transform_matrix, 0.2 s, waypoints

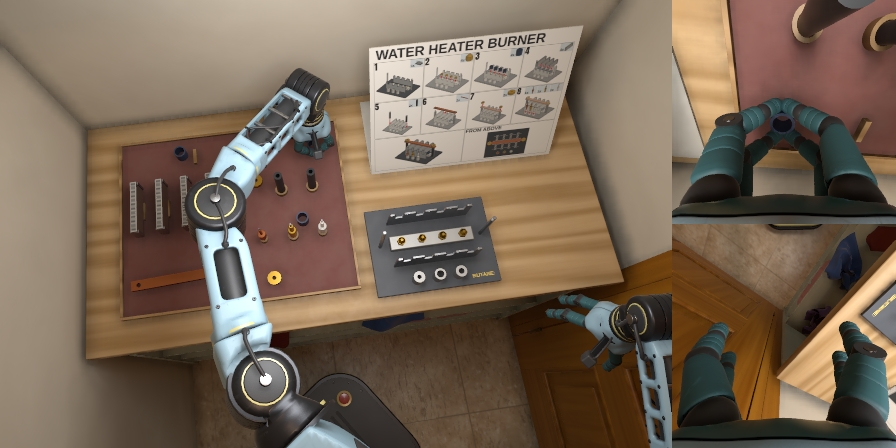R 547 -77 135, 0 0 -100, 0 100 0, 112, tips 19 -66 131, 19 66 131, -19 66 131, -19 -66 131. L 465 588 41, 0 0 -100, -86 51 0, 0, tips 19 4 131, 19 -9 131, -19 -7 130, -19 6 130. Base. Camera 150 175 1077, 21 22 -95, 73 -68 0
right matrix: -1.000 0.000 -0.002 0.547 0.000 1.000 -0.001 -0.077 0.002 -0.001 -1.000 0.135; gripper: 0.112; thumb: 0.019 -0.066 0.131; index: 0.019 0.066 0.131; middle: -0.019 0.066 0.131; ring: -0.019 -0.066 0.131
left matrix: -0.508 -0.862 0.003 0.465 -0.862 0.508 -0.001 0.588 0.000 -0.003 -1.000 0.041; gripper: 0.000; thumb: 0.019 0.004 0.131; index: 0.019 -0.009 0.131; middle: -0.019 -0.007 0.130; ring: -0.019 0.006 0.130
base: 0.000 0.000 0.000

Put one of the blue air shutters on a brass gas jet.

right matrix: -1.000 0.000 -0.001 0.547 0.000 1.000 0.000 -0.077 0.001 0.000 -1.000 0.135
left matrix: -0.508 -0.861 0.001 0.465 -0.861 0.508 -0.002 0.587 0.001 -0.002 -1.000 0.045; thumb: 0.018 0.001 0.129; index: 0.019 -0.003 0.128; middle: -0.019 -0.004 0.129; ring: -0.019 0.002 0.128
